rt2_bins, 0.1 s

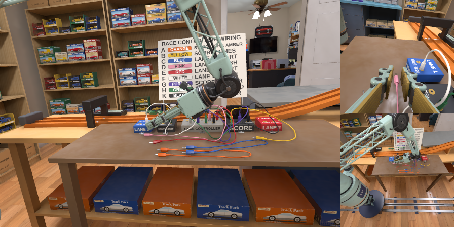R 493 467 59, -87 14 -47, 15 99 0, 20. Base. Camera 708 -307 303, -17 95 -25, 99 16 -7

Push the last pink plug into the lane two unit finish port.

0 127 128 126 128 128 128 225 128 128 128
